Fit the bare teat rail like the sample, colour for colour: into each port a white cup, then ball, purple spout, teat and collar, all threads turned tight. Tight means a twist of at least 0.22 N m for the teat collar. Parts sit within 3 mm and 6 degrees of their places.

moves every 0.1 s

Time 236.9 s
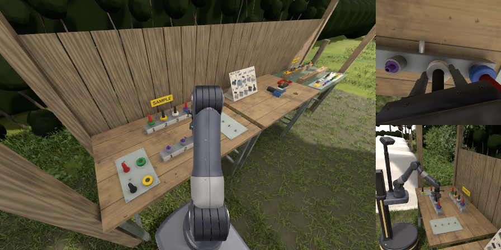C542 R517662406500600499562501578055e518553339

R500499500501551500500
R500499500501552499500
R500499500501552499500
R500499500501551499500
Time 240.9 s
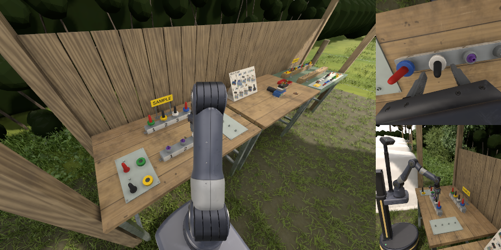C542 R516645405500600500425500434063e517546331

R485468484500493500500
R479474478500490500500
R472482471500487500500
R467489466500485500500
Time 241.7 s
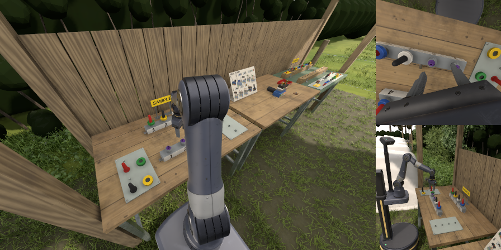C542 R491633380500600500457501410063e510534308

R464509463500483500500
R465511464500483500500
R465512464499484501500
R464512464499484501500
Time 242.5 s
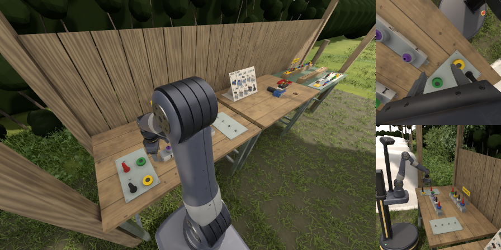C542 R451642348501600500507500400063e493530298

R465515465500484501500
R465515465500484501500
R466515466499484500500
R468515468499485500500
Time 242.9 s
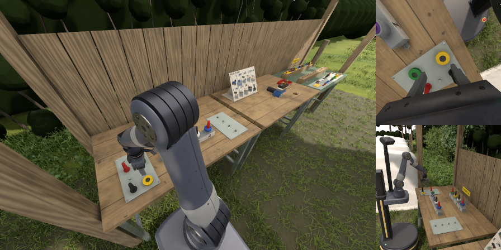C542 R436649333501600501532500405063e485531296

R472513472500487501500
R475510475500489501500
R481508480499491501500
R485506485499493501500
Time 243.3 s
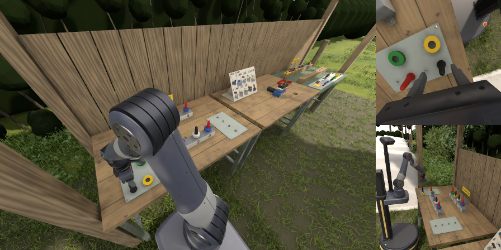C542 R425654321500600500548500412063e477534294

R491504491500495500500
R495502494500497500500
hold
hold
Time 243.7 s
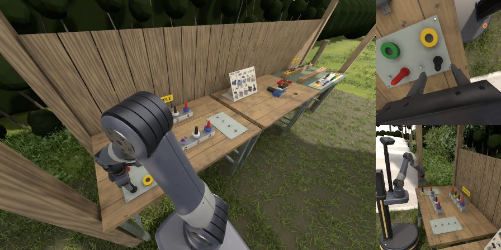C542 R422655318500600500553500415063e474535294

hold
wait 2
R501500501
hold
R502499501
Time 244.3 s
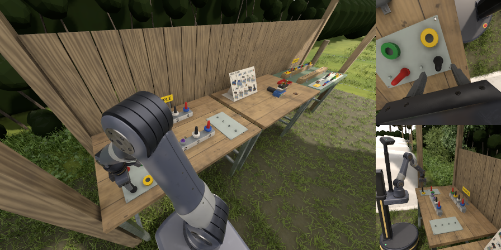C542 R429658319500600500552500414063e481537294

hold
hold
R500503500500500500470
R500507500
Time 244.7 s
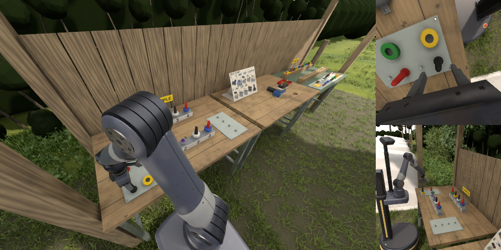C542 R422656319500600500552500415058e474535294

R500514500
R501519500
R501522500
R501521500
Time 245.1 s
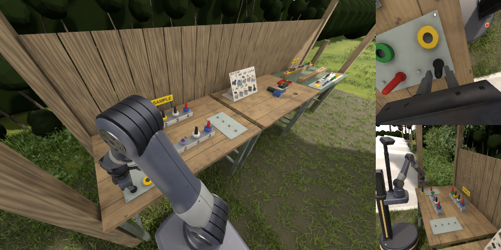C542 R422665319500600500552500415033e469538297

R501515500
R501509500
hold
hold
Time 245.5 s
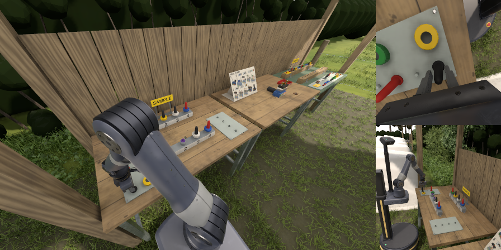C542 R429671319500600500552500414033e473543298

hold
R501500500500500500484
hold
hold
hold
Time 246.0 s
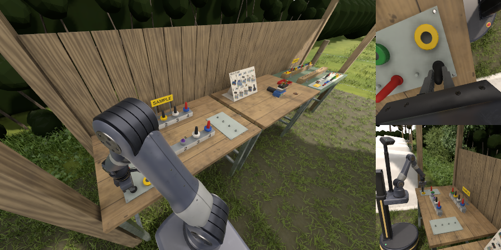C542 R429671319500600500552500414021e473543298

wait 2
R501499500500500500497
hold
R501497500
R501494500
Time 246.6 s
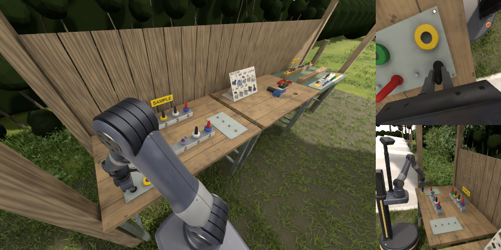C542 R429671319500600500552500414018e473543298

R502489500
R502483501
R505479505500497501500
R511478511500494500500
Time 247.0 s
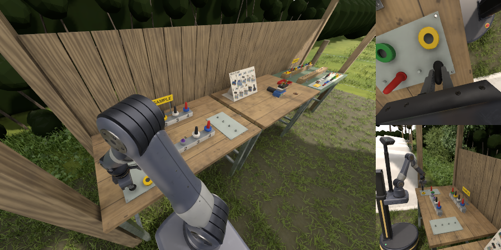C542 R430664320500600500553500415018e478540296

R518478518500490500500
R524479525500486500500
R528481530500484500500
R530483533500482500500
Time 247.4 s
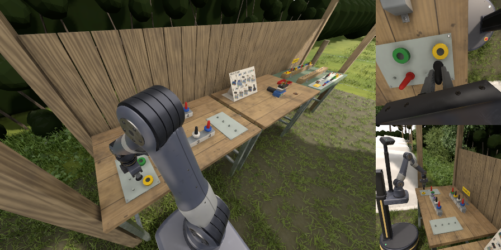C542 R432653330500600500569501428018e481533297

R531486534500481500500
R532487534500481499500
R532488534500481499500
R531490533500481500500
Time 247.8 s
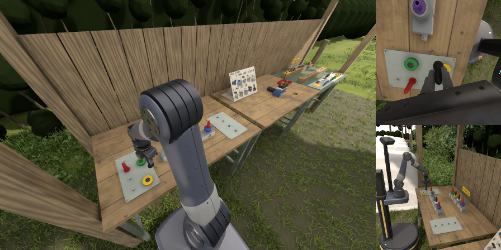C542 R453649345500600500586500450018e496534300

R531491534500481500500
R532492534500481500500
R531493534501481500500
R531494533501481499500
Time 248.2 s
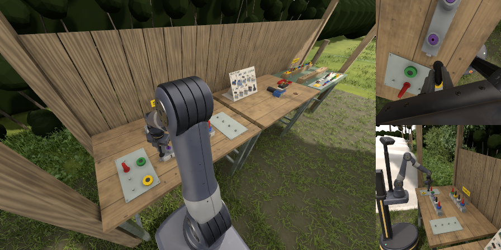C542 R467646360499600500597501476018e501534304

R531494533500481499500
R531494534500481500500
R531495534500481500500
R531497533501481500500
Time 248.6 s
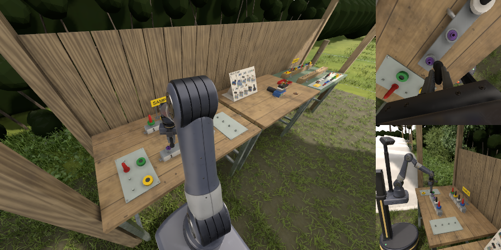C542 R480644375500600499600501506018e505536311

R528498530501483500500
R525498526500485499500
R521499522500487499500
R516501518501490500500
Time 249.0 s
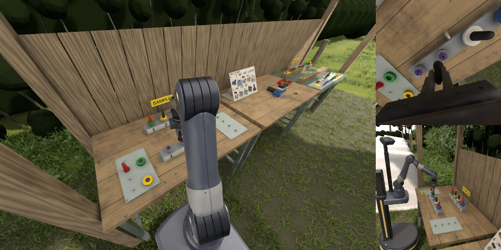C542 R491643387500600499596500529018e508539318

R512502512501493500500
R507502507500496500500
R504502503500498500500
hold
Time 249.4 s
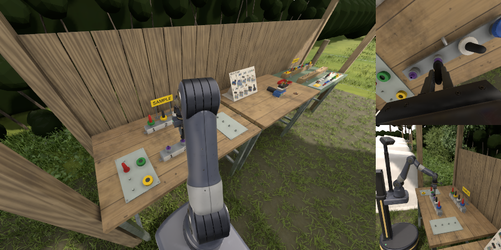C542 R495644391500600500593500536018e509540321

hold
hold
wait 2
R499500499
hold
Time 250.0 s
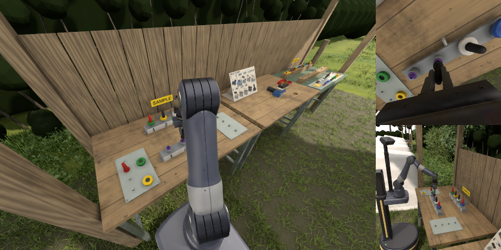C542 R494644391500600500593500536018e509540321

R500499499
hold
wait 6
R500503499
R500506499
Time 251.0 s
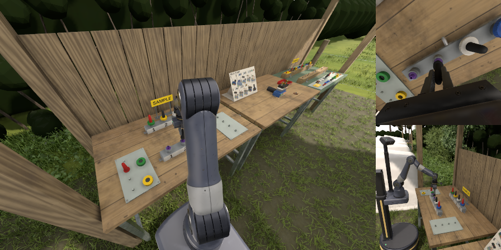C542 R494645391500600500593500536018e509540321

R500510500
R500513500
R500513500
R500511499
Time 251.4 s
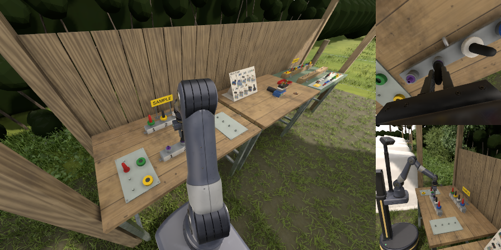C542 R494650391500600500593500536019e508542324

R501509499
R501508499500500500497
R501505499
hold
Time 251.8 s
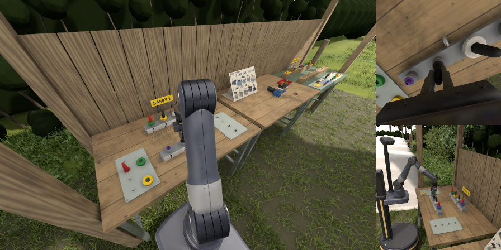C542 R494653391500600500593500536019e508543325

R500501500500500500497
R500499500500500500506
hold
R500499500500500500504
hold
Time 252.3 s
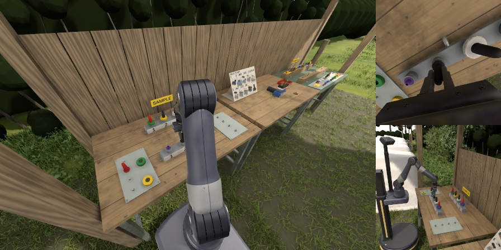C542 R494653391500600500593500536021e508543325

hold
R501499499
hold
R501499499500500500504
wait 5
R501499499500500500540
R501499499500500500540
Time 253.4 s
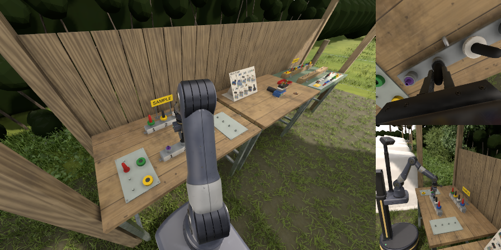C542 R494653391500600500593500536025e508543325

R501499499500500500540
R500499500500500500534
hold
hold
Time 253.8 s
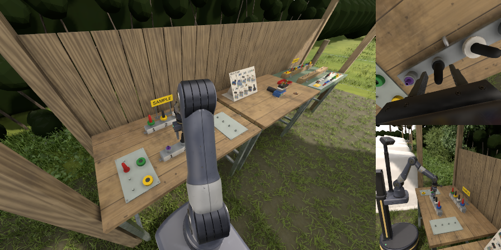C542 R494653391500600500593500536061e508543325

hold
R501500499
R501498499
R500495499
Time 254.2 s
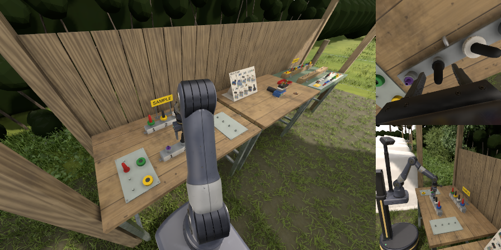C542 R494653391500600499593500536068e508543325

R500489499
R500482499
R500476498500499500500
R497473495500497500500
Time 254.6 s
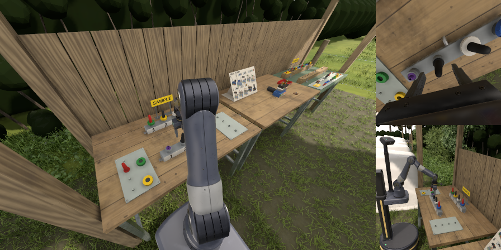C542 R494645391500600500593500536068e509540322

R494475492501495500500
R491482487500492500500
R488489483500489500500
R484494480500487500500
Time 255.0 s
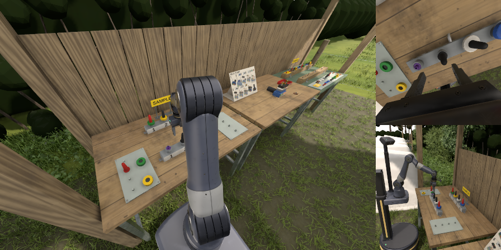C542 R490637386500600500588500547068e508537314

R482500476500485500500
R480504473500483500500
R479507471499482500500
R478511471499482500500
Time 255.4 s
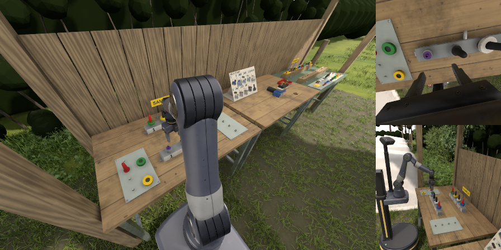C542 R481639374501600500574500568068e506534308

R478513472500481501500
R479514472500481501500
R479515472500482500500
R478517471500482500500
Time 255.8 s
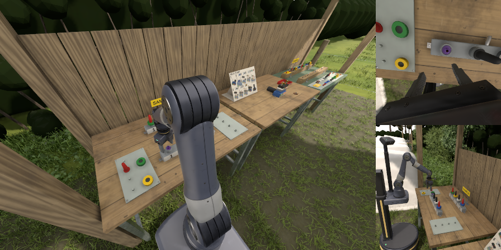C542 R464643362500600500551499586068e496531304

R478518471499482501500
R479519472499481501500
R479520472500481500500
R479520472500482500500
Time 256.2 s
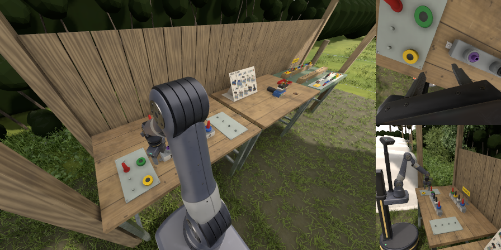C542 R462654350500600500525500597068e498534303

R478521472500482500500
R479522472500482501500
R481520475499484501500
R484518478499486500500
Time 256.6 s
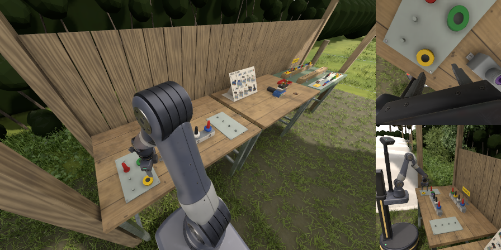C542 R452663338500600500499500600068e489537303

R486516482500488500500
R489513485500490501500
R493509490500494501500
R496506493500496500500
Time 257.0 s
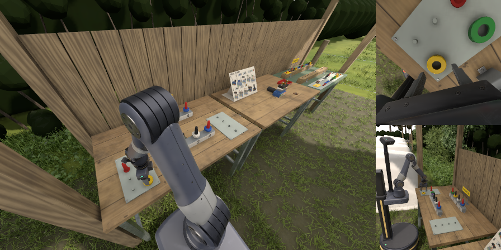C542 R447669331500600500484500599068e483539303

R498503496
hold
R501500500
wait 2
R501500500
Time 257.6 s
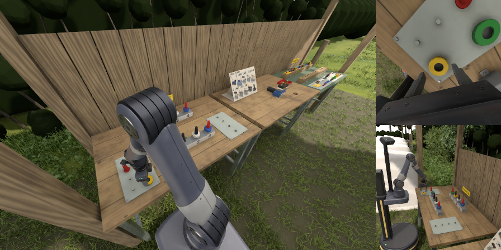C542 R446670330500600500482500598068e482540303

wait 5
R501500501
hold
hold
hold
R500503500
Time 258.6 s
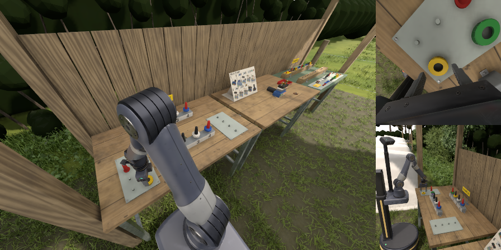C542 R446671330500600500482500598068e482540304

R500507501
R500513501
R500516501
R500514500
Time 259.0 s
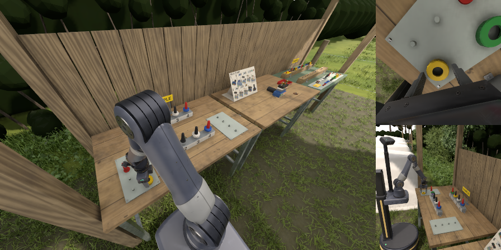C542 R446677331500600500482500598068e478543306

R501509500
R501504500
hold
hold
R501500499500500500478
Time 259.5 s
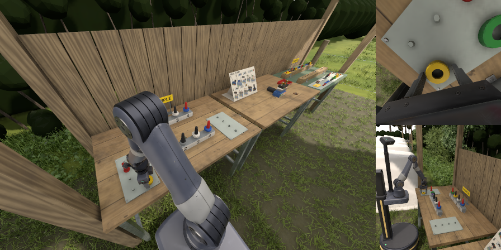C542 R446678331500600500482500598068e477544308

hold
hold
hold
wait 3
R501499500
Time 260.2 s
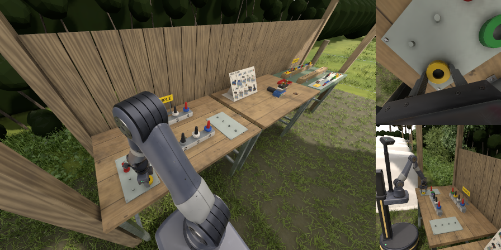C542 R446678331500600500482500598055e477544308

R501498500
R501495500
R502492502500499501500
R504490504500497501500
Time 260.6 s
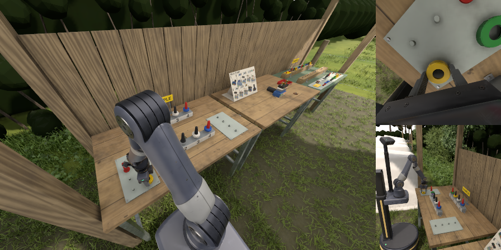C542 R447676331500600500481500598055e478543307

R507486507500495500500
R510481511500492500500
R513477516500489500500
R517473520500487500500
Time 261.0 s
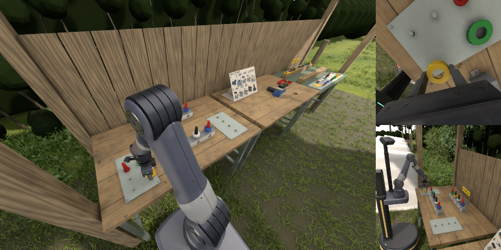C542 R451667337500600500468500595055e485539306

R520471524500485500500
R522471526500483499500
R523473528500482499500
R523474528500481500500
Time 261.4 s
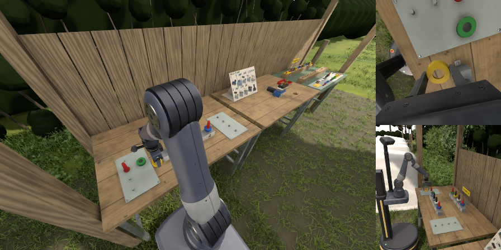C542 R453653349500600500443500582055e488533304

R522476527500481500500
R522478527501481500500
R523480528501481500500
R523482528500482500500
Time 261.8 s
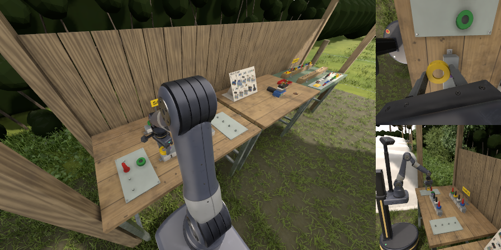C542 R463643361499600500422500563055e495531304

R523483528500482499500
R523484528500481499500
R523487528500481500500
R523489528500481500500
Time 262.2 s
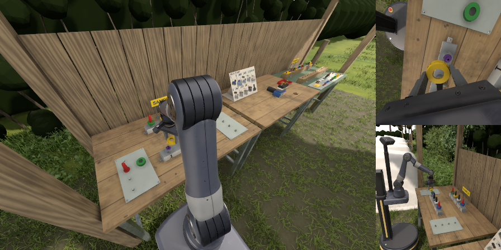C542 R480639373500600499408500539055e506534307

R522491527501481500500
R522493527501482500500
R520496525500484500500
R518499521500485500500
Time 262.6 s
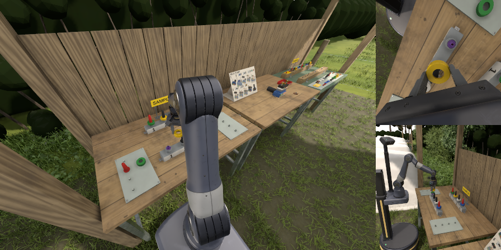C542 R489637385500600500401500514055e508536313

R515501517500487500500
R512502514500491500500
R509504510500493500500
R505503506501495500500
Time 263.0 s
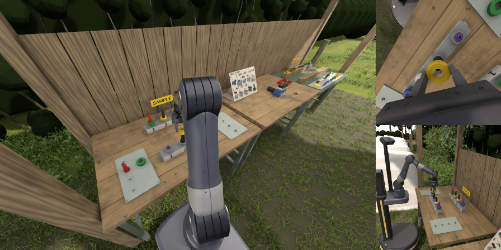C542 R494638390500600499400500500055e509538318

R503501503
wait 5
R500500499
hold
hold
R500499499
hold
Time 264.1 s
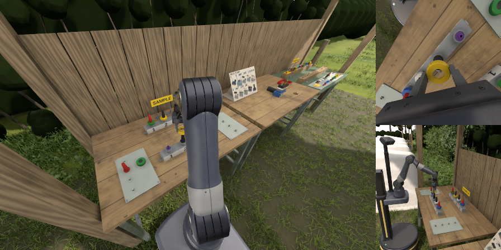C542 R494638391500600500400500499055e510539318

R500500499
R500503500
R501506500
R501512499
